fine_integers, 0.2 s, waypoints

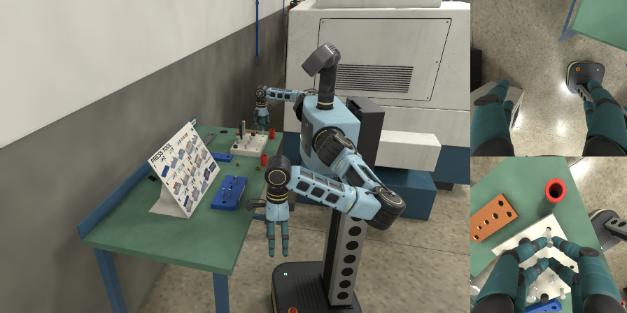R 242 -608 961, 0 0 -100, -68 73 0, 3, tips 18 -8 130, 19 11 131, -19 4 130, -19 -5 129. L 299 480 1081, 0 0 -100, 0 -100 0, 112, tips 19 66 131, 19 -66 131, -19 -66 131, -19 66 131. Base. Camera 413 1210 1738, 0 -88 -47, -100 2 -3
24196,-60847,96136,-11508,29211,-6,279,1835,-812,13009,1857,1087,13123,-1857,438,12962,-1857,-505,12931,29873,48025,108106,-31406,4,23,11170,1859,6608,13105,1857,-6608,13104,-1857,-6607,13105,-1857,6610,13104,0,0,0

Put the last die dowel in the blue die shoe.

24185,-60893,96379,-11538,29286,-37,0,1840,1647,11542,1857,-2680,10330,-1857,-2791,10353,-1857,2778,10445,29885,47996,108118,-31407,4,37,11170,1859,6610,13104,1857,-6608,13104,-1857,-6608,13104,-1857,6614,13101,4,2,3
